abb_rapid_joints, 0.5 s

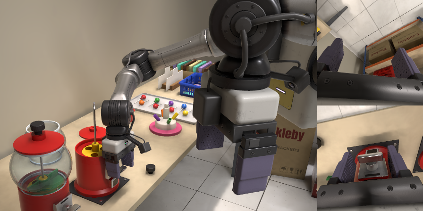R joints 62 36 -86 105 -111 83 -66, 455 -128 95, -5 5 -100, 71 70 0, 62. L joints -22 119 28 114 115 -82 34, 423 398 426, 0 0 -100, 0 100 0, 94. Torso joints 365. Base. Camera 628 731 649, -29 -88 -38, -95 30 4
T_ROB_R: MoveAbsJ [61.8,35.9,-85.6,105.0,-111.2,82.5,-65.6], vmax, fine, tool0;
T_ROB_R: g_MoveTo 61.8;
T_ROB_L: MoveAbsJ [-22.4,118.5,27.9,113.5,115.2,-82.1,34.2], vmax, fine, tool0;
T_ROB_L: g_MoveTo 94.0;
Set_torso [365.5];
Set_base [0.0,0.0,0.0];

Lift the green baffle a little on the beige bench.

T_ROB_R: MoveAbsJ [63.9,38.1,-85.5,115.1,-109.8,86.4,-63.9], vmax, fine, tool0;
T_ROB_R: g_MoveTo 55.8;
T_ROB_L: MoveAbsJ [-22.4,118.5,27.9,113.6,115.2,-82.1,34.2], vmax, fine, tool0;
